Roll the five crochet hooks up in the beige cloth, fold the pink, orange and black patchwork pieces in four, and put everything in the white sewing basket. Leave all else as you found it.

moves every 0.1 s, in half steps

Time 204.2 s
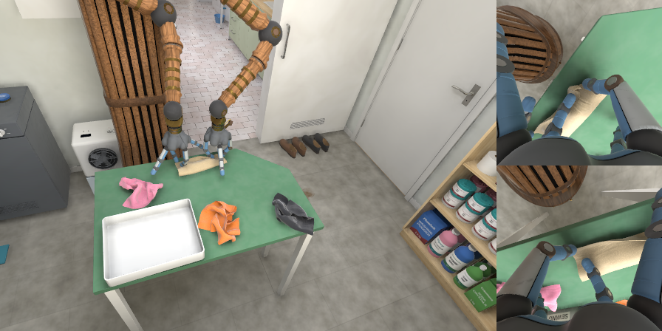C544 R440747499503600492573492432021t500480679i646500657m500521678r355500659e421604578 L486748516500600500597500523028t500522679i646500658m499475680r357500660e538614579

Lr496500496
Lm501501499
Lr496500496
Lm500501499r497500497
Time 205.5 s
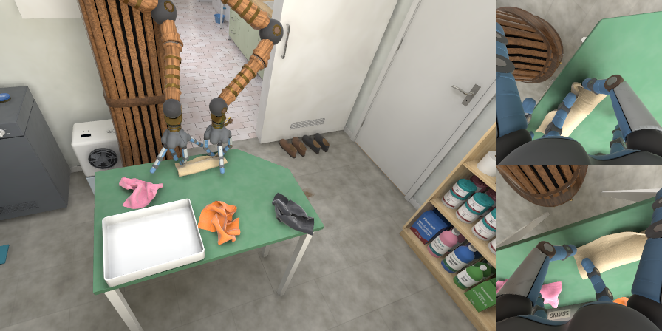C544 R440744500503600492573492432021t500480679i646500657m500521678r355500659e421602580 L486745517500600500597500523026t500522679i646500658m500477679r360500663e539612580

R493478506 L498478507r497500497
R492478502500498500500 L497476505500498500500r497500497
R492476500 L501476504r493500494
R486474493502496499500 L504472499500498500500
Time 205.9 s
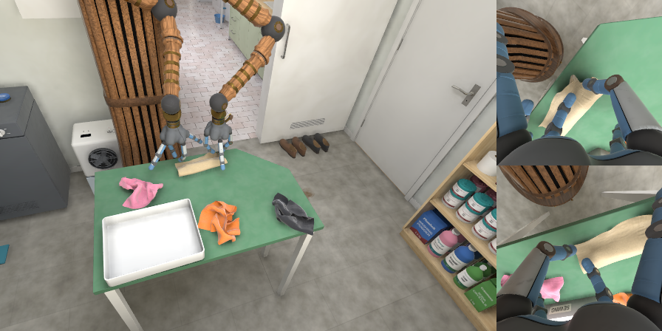C544 R439739500503600492574492433021t500480679i646500657m500521678r355500659e421600582 L486741518500600500597500524026t500522679i646500658m500477679r361500664e540610582

R482472486504492501500 L511470495500496500500
R476470480505488503500e511492487 L514468490500494500500r497500497
R472468474505486503500 L517466487500494500500
R472470472505486503500 L517464487500494500500
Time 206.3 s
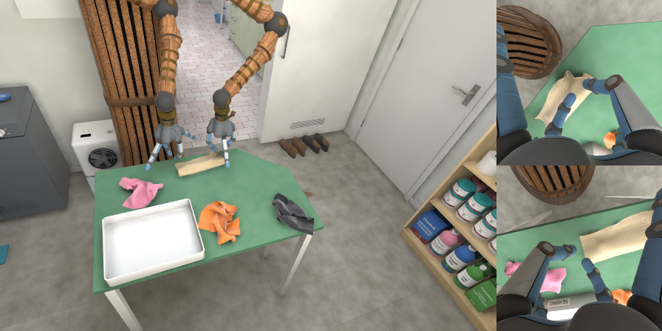C544 R434732495502600496580496440021t500480679i646500657m500521678r355500659e422598581 L490733516500600500596500528026t500522679i646500658m500477679r355500658e543605583

R470470473505488503500 L517464487500494500500
R472470474505488503500 L518466489500494500500
R475472478504488501500 L516470490500494500500e507484511
R481480484502492501500 L510478491500496500500
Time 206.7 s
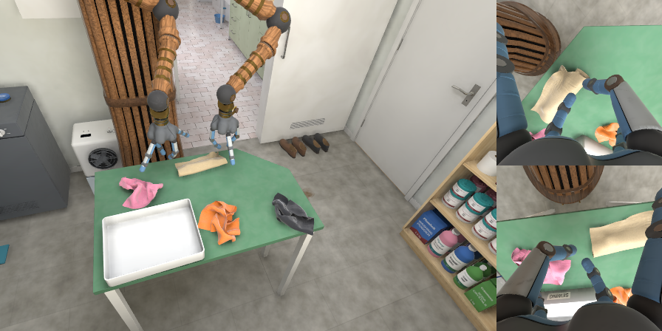C544 R429727490501600499585499447021t500480679i646500657m500521678r355500659e423599578 L494727513500600500595500532026t500522679i646500658m500477679r354500658e545601584

R489486490502494501500 L505486497500496500500
R493492496 L502492499
L498496501
hold
hold
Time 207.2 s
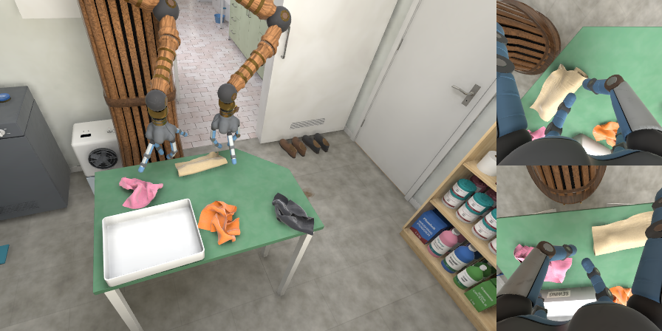C544 R427725489500600500586500449021t500480679i646500657m500521678r355500659e424599577 L495725512500600500594500534026t500522679i646500658m500477679r354500658e545600584

R496498499 L496498499499496498500t500503500m500497500
R491498496 L493500498499490498500t500509500m500492500
R485498490500498500500 L489502497500482500500t500514500m500487500
R479496485500496500500 L484502496500474500500t500517500m500483500
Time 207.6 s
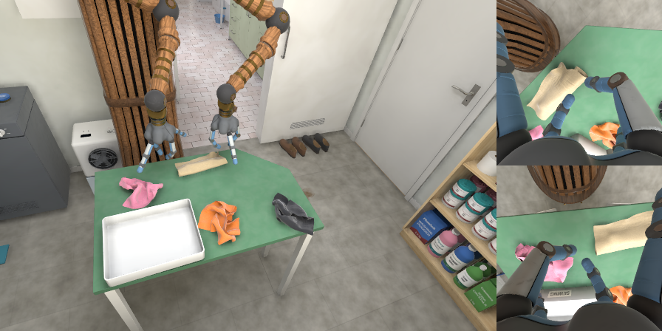C544 R426725488500600500586500450021t500480679i646500657m500521678r355500659e424600576 L494725512500600500591500541040t500531679i646500658m500471679r354500658e544603585

R476494482500496500500 L482502495500468500500t500516500m500482500
R474494482500496500500 L481502493500466500500
R474496482500496500500 L481502493500466500500
R476496482499496498500 L482504495499466498500
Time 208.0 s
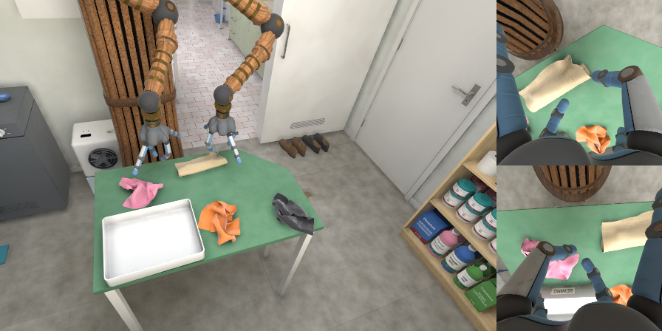C544 R421724483500600500588501452021t500480679i646500657m500521678r355500659e423602574 L490726510500600500578500562073t500546679i646500658m500454679r354500658e539610589

R476494480499496498500e502506485 L483504492499466498500
R474494480500496500500e504506482 L481502493500468500500
R476496482500496500500e500510485 L481502493500468500500
R476496482500496500500e498512486 L481504493500466500500
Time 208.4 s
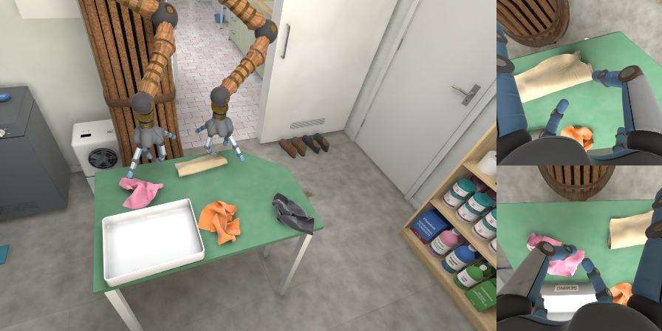C544 R417723479500600500589500455021t500480679i646500657m500521678r355500659e423605571 L487727508500600500560500580074t500546679i646500658m500453679r354500658e533618592

R474494482500496500500e498510486 L482502495499466498500
R474494482500496500500e498510486 L481502493498466499500
R474494482500496500500e498512486 L481502493498466501500
R474494480500496500500e498512486 L481504493500468500500
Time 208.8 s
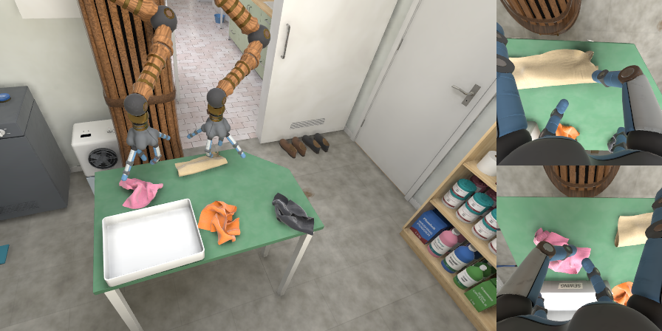C544 R412722475500600501591500458021t500480679i646500657m500521678r355500659e423607568 L484728506500600500537500593074t500546679i646500658m500453679r354500658e526625596

R476496480500496500500e498512484 L481504493500468500500
R476496482500496500500e500510484 L481502493500466500500
R476496482500496500500 L484502494499466498500e481520497
R476494482498494501500 L481504493499468498500e494508487
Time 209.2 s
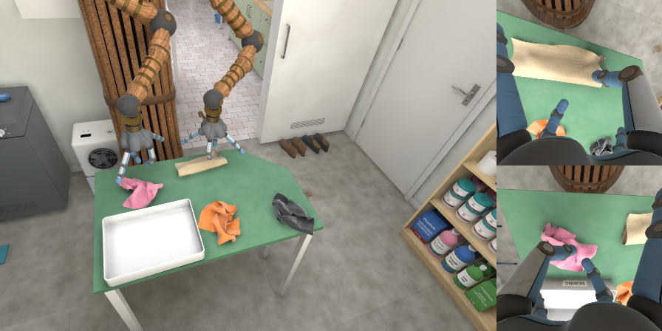C544 R407721470500600501592500461021t500480679i646500657m500521678r355500659e423610564 L480729504500600500512500599074t500546679i646500658m500453679r354500658e520632597

R474494482 L481504493500468500500e487514491
R474494482500496500500 L481504493500466500500e475522500
R474494482 L479506493500468500500e483516492
R476494482499498498500 L475510492500470500500e493510483
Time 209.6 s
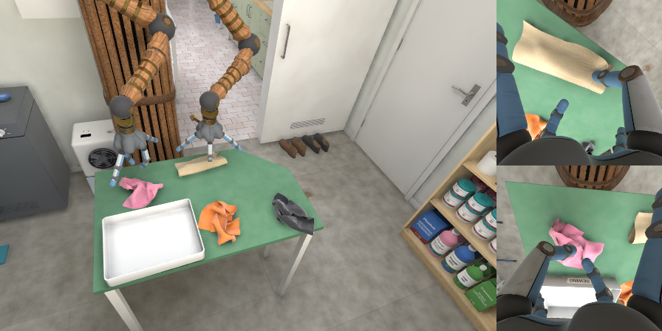C544 R402720466500600500593501464021t500480679i646500657m500521678r355500659e422612561 L477730502500600500487500599074t500546679i646500658m500453679r354500658e516635595

R477496483 L471518491500474500500e484516486
R477496485 L469522492500476500500e473524491
R478496487 L469522492499476498500e481518484
R478496487 L473522491499478498500e494508477
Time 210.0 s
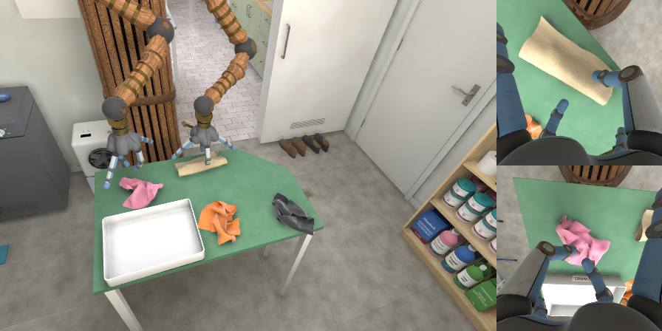C544 R398719462500600500593500464021t500480679i646500657m500521678r355500659e421615557 L471734501500600500469500595074t500546679i646500658m500453679r354500658e512639592

R483496490 L477522492500484500500e493508481
R488498493 L486520495498490501500
R493498498 L492518500498494501500
L496518501500498500500
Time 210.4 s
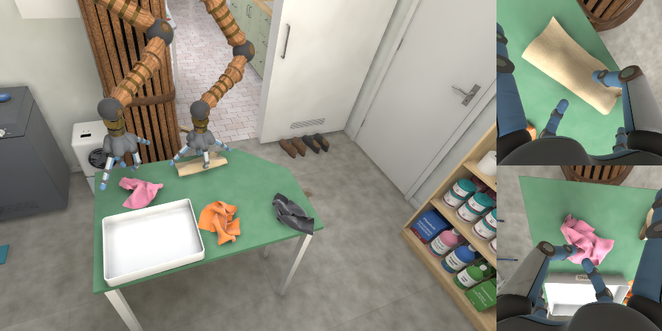C544 R395719460500600500593500464021t500480679i646500657m500521678r355500659e421616555 L468740499500600500458500591074t500546679i646500658m500453679r354500658e510641589

L496518501
L498518501
L499518502
L499518502
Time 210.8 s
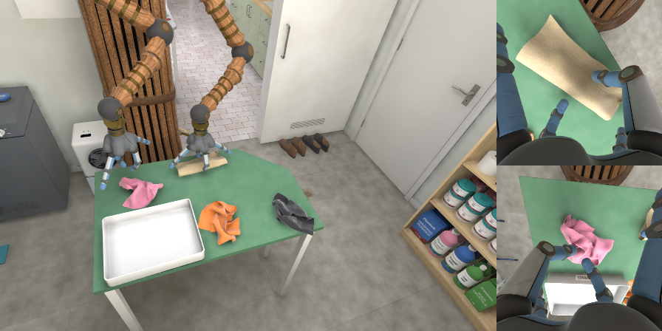C544 R395719460500600500593500464021t500480679i646500657m500521678r355500659e421615555 L468744499500600500459500591074t500546679i646500658m500453679r354500658e509642588

L498518501
L496516501
L497512503
L499506502
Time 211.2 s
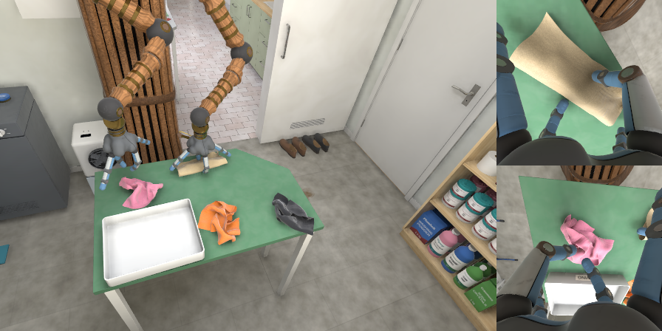C544 R395719460500600500593500464021t500480679i646500657m500521678r355500659e421615556 L467748499500600500459500591074t500546679i646500658m500453679r354500658e508643588

L498502501
hold
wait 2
Lt500495500m500506500
Lt500489500m500511500
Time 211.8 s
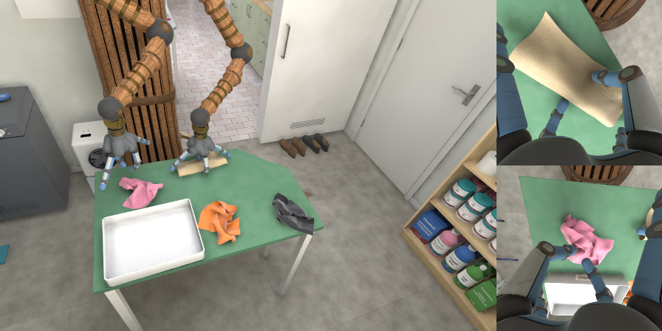C544 R395719460500600500593500464021t500480679i646500657m500521678r355500659e421615555 L468749499500600500459500591072t500546679i646500658m500454679r354500658e508643588

Lt500489500m500512500
Lt500488500m500513500
Lt500498499m500504498
Lt500491496i495500504m500514494r505500504
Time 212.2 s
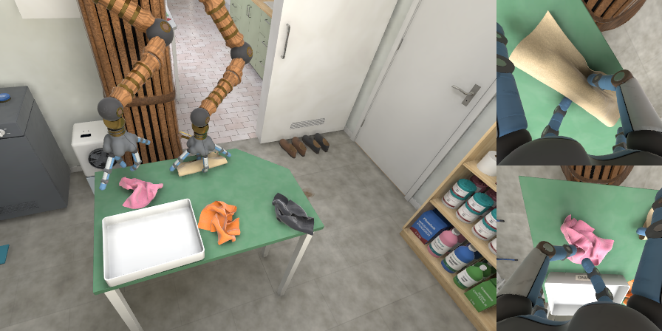C544 R395719460500600500593500464021t500480679i646500657m500521678r355500659e421615555 L468748499500600500459500591053t500536680i646500658m500463680r354500658e508643588

Lt500484493i493500506m500523489r508500506
Lt500482493i492500506m500526489r508500506
Li492500506m500525489r508500506
Li492500506r508500506
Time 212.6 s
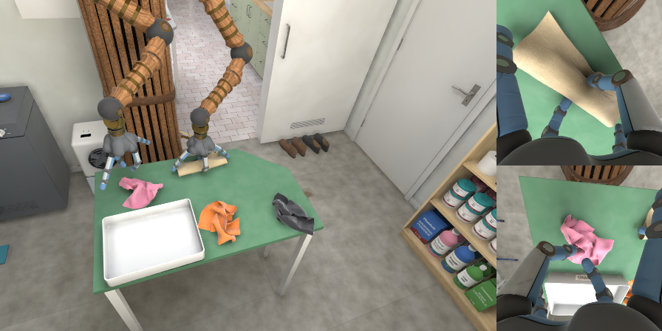C544 R395719460500600500593500464021t500480679i646500657m500521678r355500659e421615555 L467748499500600500459500591049t500534679i637500664m500465678r363500664e508643588

Li492500505r508500505
Li492500505r508500505
Li492500505r508500505
Li492500505r508500505
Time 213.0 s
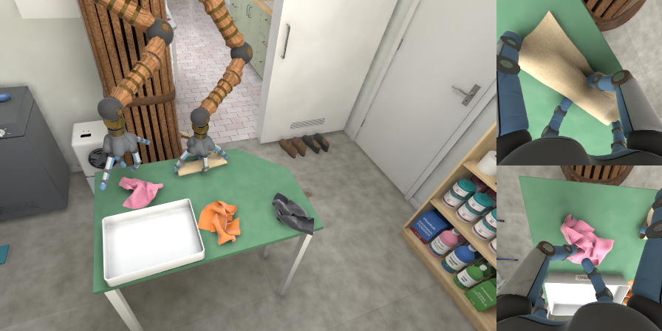C544 R395719460500600500593500464021t500480679i646500657m500521678r355500659e421615555 L467748499500600500459500591048t500533678i628500670m500466678r372500670e508643588

Li491500505r508500504
Li491500504r508500504
Li493500503r507500504
Li495500502r505500503
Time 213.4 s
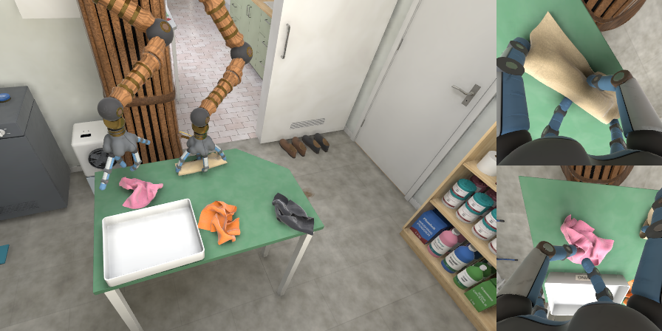C544 R395719460500600500593500464021t500480679i646500657m500521678r355500659e421615555 L467748499500600500459500591048t500533678i618500676m500466678r381500675e508643588

hold
hold
hold
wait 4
L498498501
